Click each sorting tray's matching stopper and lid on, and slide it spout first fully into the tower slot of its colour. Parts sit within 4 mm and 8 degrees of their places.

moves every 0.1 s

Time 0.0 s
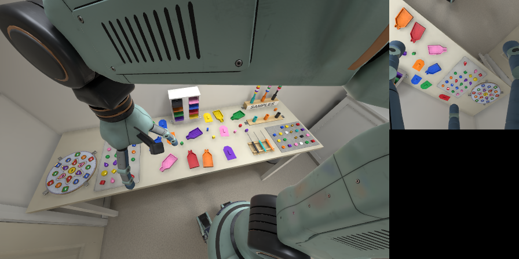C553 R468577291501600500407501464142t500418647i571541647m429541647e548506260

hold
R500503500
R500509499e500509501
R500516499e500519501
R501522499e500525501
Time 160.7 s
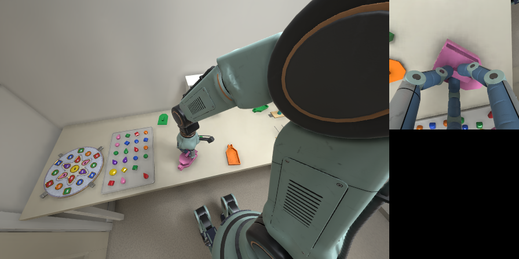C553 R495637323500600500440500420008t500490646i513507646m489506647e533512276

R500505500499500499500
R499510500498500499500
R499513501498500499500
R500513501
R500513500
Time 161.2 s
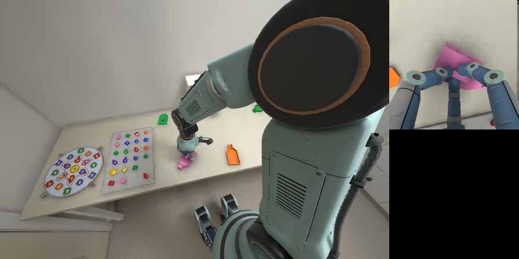C553 R495643323501600497440499420008t500490646i513507646m489506646e530514280

R500512500i488495494
R500511500
R500512499i489494494m511493494
R500515499
R500518499
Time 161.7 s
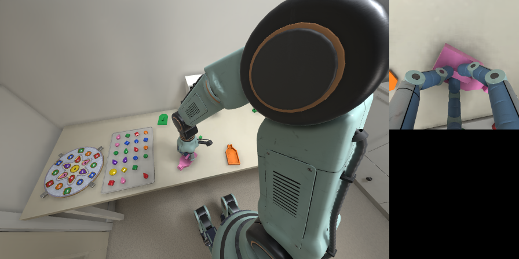C553 R494645324501600498440499420008t500490645i513507646m490507645e528515282

hold
hold
R500513499
R500507499
R500502499499500499500
R500498499
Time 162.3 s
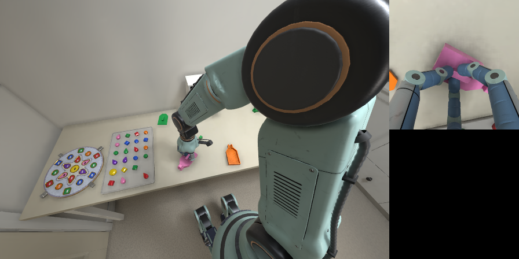C553 R494644323501600498440499420008t500490646i513506646m490506646e529515281

R500498500
R500498500
hold
hold
Rt500506497i492496496m509495495
Rt500502499i497499499m503498499
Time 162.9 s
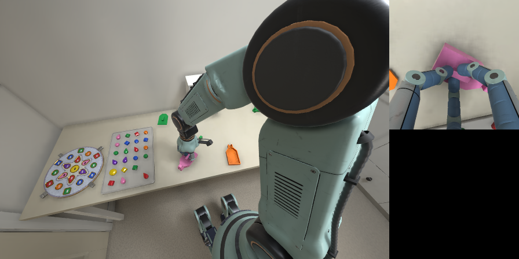C553 R495644323502600498440499420009t500490646i513506646m489506646e529515281

Rt500499500i501501500m499501500
Rt500497500i503501500m497502500
R501496501499500500500t500495500i504502500m496502500
R502493502498500502500t500487500i510506500m490506500
R505494506495500505500i506505500m492505500
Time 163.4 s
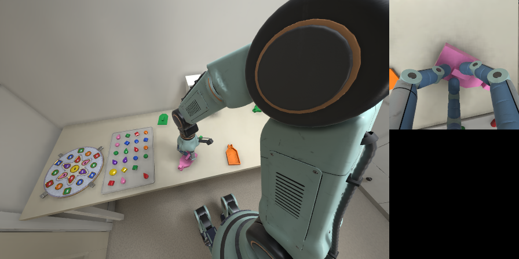C553 R495642323501600496440497420020t500484646i518509646m485509647e530515281

R508497510493500507500i504503500
R507499510493500507500i500501500
R505500507495500506500
R503500503
R501500501499500501500
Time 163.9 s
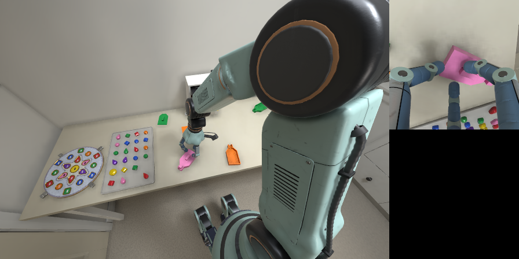C553 R498641327490599486441483421033t500475646i521512646m479512647e532516284

hold
hold
Ri506503500m494503500
Ri507504501m493504501
Ri507504501
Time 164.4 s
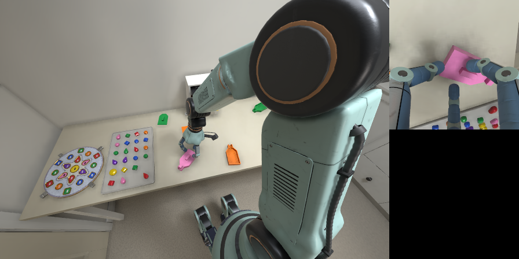C553 R498641327490598486441483421041t500475646i526515647m474515647e532516284

Ri508504501m493504501
Ri507504500m493504500
Ri507504500m494504500
Ri507504500m494504500
Ri507504500m493504500
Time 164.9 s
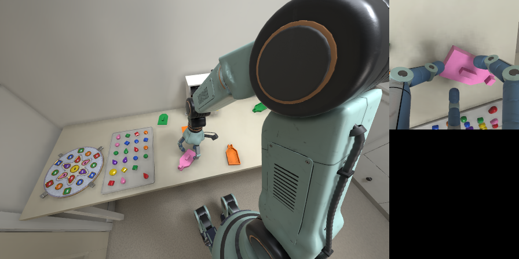C553 R498641327490598486441483421055t500475646i536520647m465520648e532516284

Ri507504499m493504499
Rm494504499
hold
Ri502501500
R500501500
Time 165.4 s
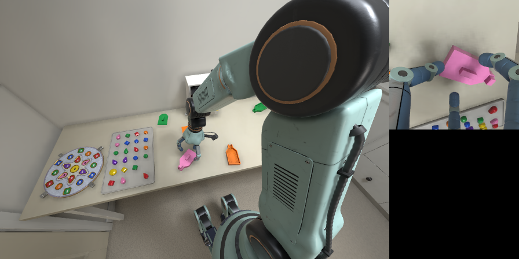C553 R498641327490598486441483421065t500475646i542524646m458525647e532516284

R500506500500499500500m499500500
R500512501
R500514501500499500500
R500513499
R500508499
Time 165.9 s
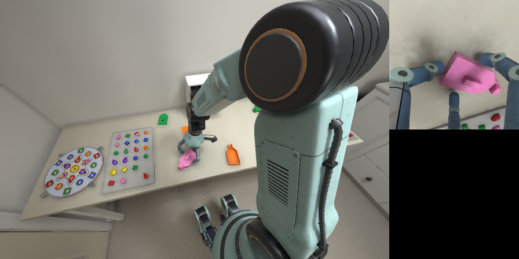C553 R497647327490598486442482420065t500475646i542524647m458524647e530518288

hold
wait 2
Rt500507501i493496501m507496501
Ri496498502m504498502
Rt500506500i496498502m504498502
Ri496498502m504498502
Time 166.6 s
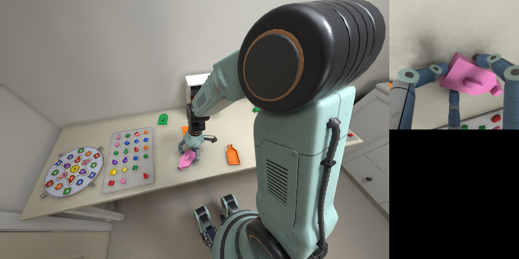C553 R497647327490598486442482420055t500482647i538522648m462522648e530518288

Ri496498502
Ri495497502m505497502
Ri494497501m505497501
Ri493496500m506496501
Ri492496499m508496500
hold
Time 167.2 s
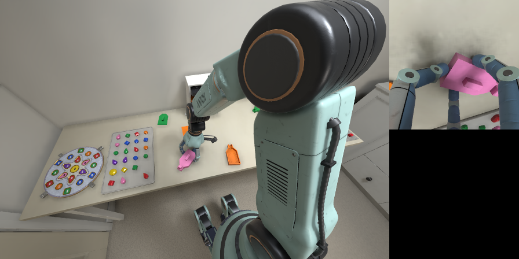C553 R497647327490598486442482420048t500482647i534518651m466519651e530518288

Rt500501500
Rt500502500
R500500500t500503500
R500495500499500501500
R500489500498500501500
R501481502498500501500
R502475503498502501500
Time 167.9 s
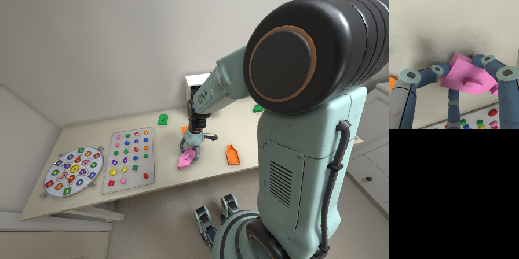C553 R498643327488598484442480421047t500483647i534518651m466519651e532517286

R506475506499508500500
R511477509500516498500
R516479513501525496500
R519479516501531494500
R520479517501534495500
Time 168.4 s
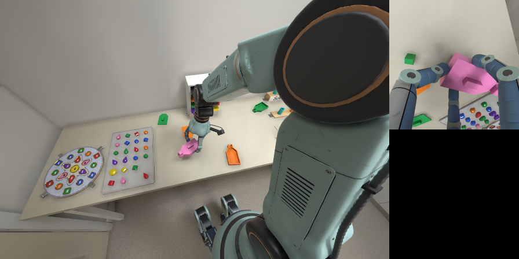C553 R504630333488599489418484446047t500483647i534518651m466519651e537512279

R521479517502536495500
R521479517502536496500
R521479517502536497500
R521480517503536498500
R521480517503536499500
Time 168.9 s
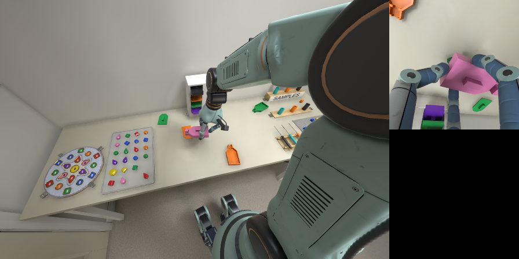C553 R516619342491600500401491509047t500483647i534518651m466519651e541509272

R521479517503536500500
R521479517503536500500
R521480517503535501500
R521480517503536502500
R521479517503536503500
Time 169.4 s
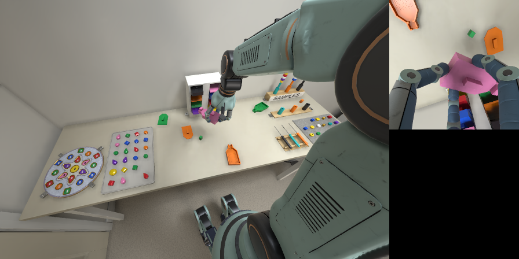C553 R528608352493599511429487569047t500483647i534518651m466519651e543508267

R520480516503534504500
R518482515504531504500
R515486512503526503500
R510490509502518502500
R506494506502511502500
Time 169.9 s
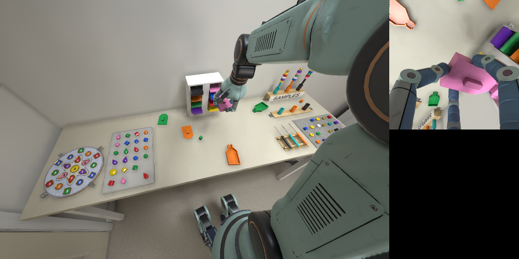C553 R537599359495598520474480594047t500483647i534518651m466519651e544508265

R503497502501505501500
hold
hold
hold
R499500506499500500500
